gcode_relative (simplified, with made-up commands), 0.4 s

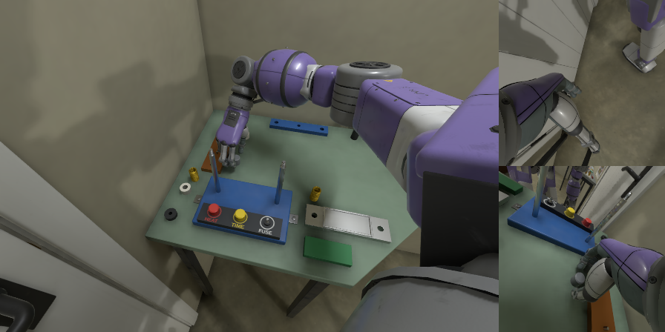R 498 -317 826, 0 0 -100, -34 94 0, 40, tips 15 19 124, 24 74 125, 6 75 125, -10 40 66. L -34 331 403, -62 17 -76, -78 -7 62, 96, tips 15 12 123, 21 -106 124, 4 -106 125, -13 -107 122. Base. Head -42 50. Camera 144 -51 1308, 48 -43 -77, -67 -74 0

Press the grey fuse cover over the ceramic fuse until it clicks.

T1 G91 G1 X-0.1 Y-0.2 Z-1.6 A0.0 B0.0 C0.0 S37.4
T1 M100 (thumb) 0.1 1.9 0.0
T1 M100 (index) -1.0 -2.8 0.0
T1 M100 (middle) 0.1 -2.4 0.0
